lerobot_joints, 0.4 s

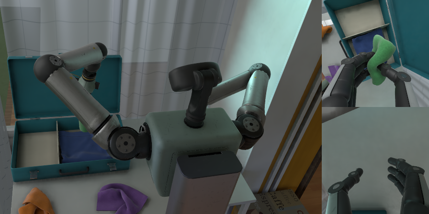R joints 108 38 -125 136 -75 -11 15, 379 -238 164, 10 -20 -98, -98 16 -14, 59, tips 0 -39 145, 23 38 147, 0 38 146, -23 38 147. L joints 137 43 -131 107 -75 14 -57, 561 321 361, 21 13 -97, 91 -40 15, 9, tips 0 11 142, 23 -9 145, 0 -16 147, -23 -10 145. Torso joints 786. Base. Camera -753 440 1320, 75 -29 -59, -27 -95 13
{"right_j1.pos": 108.5, "right_j2.pos": 37.7, "right_j3.pos": -124.9, "right_j4.pos": 136.3, "right_j5.pos": -75.1, "right_j6.pos": -11.4, "right_j7.pos": 14.7, "right_grip.pos": 47, "right_thumb_x.pos": 0.0, "right_thumb_y.pos": -39.4, "right_thumb_z.pos": 145.0, "right_index_x.pos": 23.0, "right_index_y.pos": 37.9, "right_index_z.pos": 146.7, "right_middle_x.pos": 0.0, "right_middle_y.pos": 37.6, "right_middle_z.pos": 146.5, "right_ring_x.pos": -23.0, "right_ring_y.pos": 37.6, "right_ring_z.pos": 146.7, "left_j1.pos": 136.7, "left_j2.pos": 43.5, "left_j3.pos": -130.8, "left_j4.pos": 107.0, "left_j5.pos": -74.6, "left_j6.pos": 14.2, "left_j7.pos": -57.2, "left_grip.pos": 7, "left_thumb_x.pos": 0.0, "left_thumb_y.pos": 10.7, "left_thumb_z.pos": 142.3, "left_index_x.pos": 23.0, "left_index_y.pos": -8.8, "left_index_z.pos": 144.8, "left_middle_x.pos": 0.0, "left_middle_y.pos": -16.0, "left_middle_z.pos": 146.7, "left_ring_x.pos": -23.0, "left_ring_y.pos": -9.8, "left_ring_z.pos": 144.8, "t1.pos": 786.3, "forward.pos": 0.0, "left.pos": 0.0, "turn_left.pos": 0.0}

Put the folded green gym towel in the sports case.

{"right_j1.pos": 108.5, "right_j2.pos": 37.6, "right_j3.pos": -124.9, "right_j4.pos": 136.3, "right_j5.pos": -75.1, "right_j6.pos": -11.4, "right_j7.pos": 14.7, "right_grip.pos": 48, "right_thumb_x.pos": 0.0, "right_thumb_y.pos": -39.8, "right_thumb_z.pos": 145.0, "right_index_x.pos": 23.0, "right_index_y.pos": 38.2, "right_index_z.pos": 146.7, "right_middle_x.pos": 0.0, "right_middle_y.pos": 38.5, "right_middle_z.pos": 146.5, "right_ring_x.pos": -23.0, "right_ring_y.pos": 38.4, "right_ring_z.pos": 146.8, "left_j1.pos": 135.9, "left_j2.pos": 46.8, "left_j3.pos": -133.1, "left_j4.pos": 99.5, "left_j5.pos": -75.0, "left_j6.pos": 11.6, "left_j7.pos": -59.7, "left_grip.pos": 0, "left_thumb_x.pos": 0.0, "left_thumb_y.pos": -9.9, "left_thumb_z.pos": 131.3, "left_index_x.pos": 23.0, "left_index_y.pos": 0.3, "left_index_z.pos": 140.6, "left_middle_x.pos": 0.0, "left_middle_y.pos": 0.6, "left_middle_z.pos": 140.3, "left_ring_x.pos": -23.0, "left_ring_y.pos": -0.2, "left_ring_z.pos": 140.8, "t1.pos": 786.3, "forward.pos": 0.1, "left.pos": 0.0, "turn_left.pos": 0.0}
